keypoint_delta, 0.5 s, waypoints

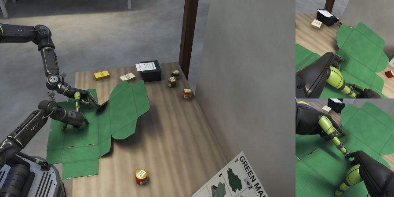R -351 972 881, -13 98 14, 94 8 34, 73, tips 13 -15 121, 22 106 124, 5 40 64, -9 37 59, -21 38 54. L -293 924 963, 50 44 -75, -74 -22 -63, 71, tips 15 16 122, 18 -99 126, 6 -40 64, -9 -38 58, -21 -37 55. Base. Camera 989, 0 67 75, 100 -1 0

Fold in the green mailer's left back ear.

R498505500499497498490501494t501500500i498496502m500500500r499500501l501499501 L522482550423490491455505451t500500499i500497499m500500500r500500501l501500500 B500500500
